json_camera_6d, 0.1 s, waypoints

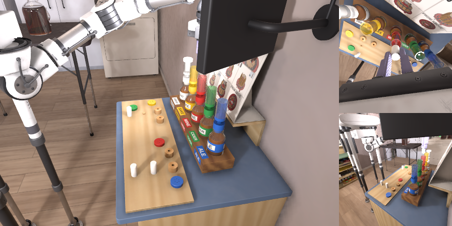R 117 -187 808, -1 83 55, 82 33 -48, 20. Base. Camera 606, 1 -83 -56
{"arm": {"position": [0.117, -0.187, 0.808], "rotation": [0.579, -0.448, 0.681, 0.815, 0.327, -0.478], "gripper": 0.020}, "base": [0.000, 0.000, 0.000]}

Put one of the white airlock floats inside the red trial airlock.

{"arm": {"position": [0.120, -0.185, 0.809], "rotation": [0.577, -0.451, 0.681, 0.817, 0.324, -0.477], "gripper": 0.018}, "base": [0.000, 0.000, 0.000]}
